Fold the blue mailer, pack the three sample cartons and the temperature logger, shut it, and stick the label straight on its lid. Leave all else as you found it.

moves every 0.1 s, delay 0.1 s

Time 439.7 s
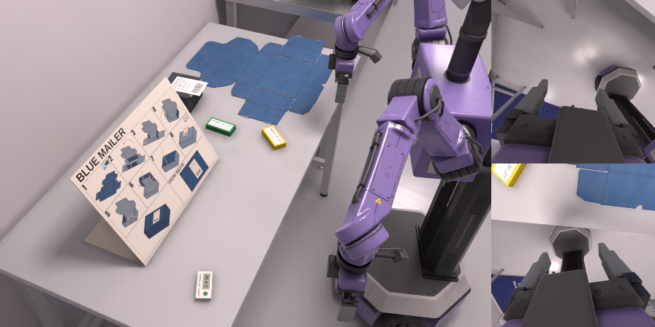C546 R572733554500600500513500599094e631648606 L550731377500600500514500599094e587659451

hold
R500498500 L500498500
R500492500e500492500 L500492500e500492500
R500484500e500484500 L500484500e500484500
R500474500e501476500 L500474500e500475500
R501466500e502471500 L500466500e502471500
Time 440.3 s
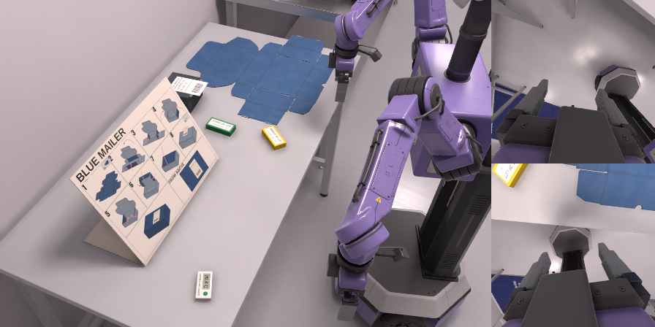C546 R572730554500600500513500599094e631645606 L549728377500600500514500599094e587656451

R500466500e502470500 L500466500e501469500
R500466500e502470500 L500466500e501469500
R500469500e500470500 L500469500e501470500
R500470500e500470500 L500470500e500470500
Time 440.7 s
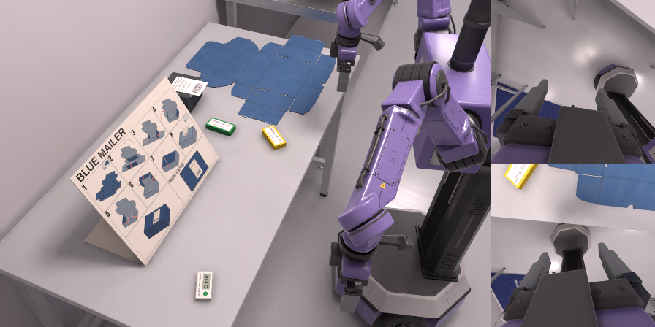C546 R572720554500600500513500599094e632636606 L550718377500600500513500599094e587647451

R500470500e500470500 L500470500e500470500
R500471500e500470500 L501470501e500470500
R500471500e500470500 L501471501e500470500
R500472500e499470500 L500472501e500470500
